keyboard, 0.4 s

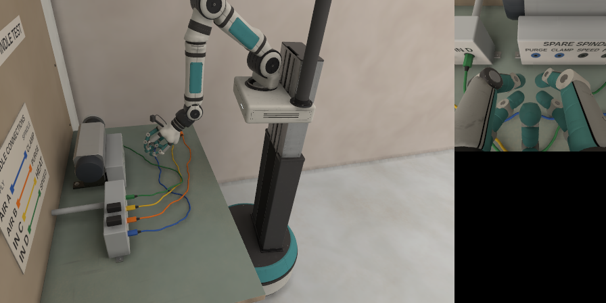R -273 742 1077, -69 70 -21, 36 58 73, 25, tips 0 -24 147, 23 -8 147, 10 13 147, 12 -17 93, -16 -5 146. Base. Camera 904, 4 56 83, 100 -7 0

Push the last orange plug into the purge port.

> s2 x1 B 2 -13 0.0
